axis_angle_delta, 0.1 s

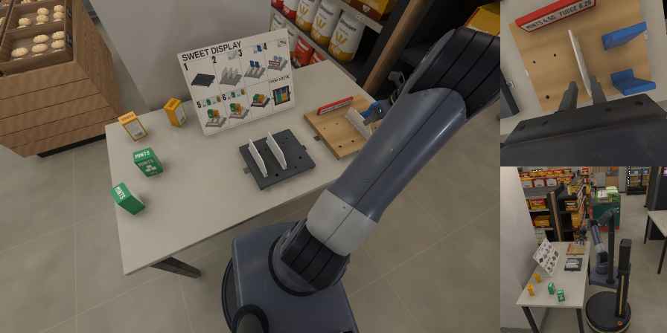R 471 -382 946, 31 9 -95, 26 -97 0, 26. Base. Head -9 58. Camera 8 141 1505, 52 -8 -85, -16 -99 0

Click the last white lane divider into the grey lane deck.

position: 1.3 0.4 -1.6
base: 0.0 0.0 0.0
head: -0.1 -0.1
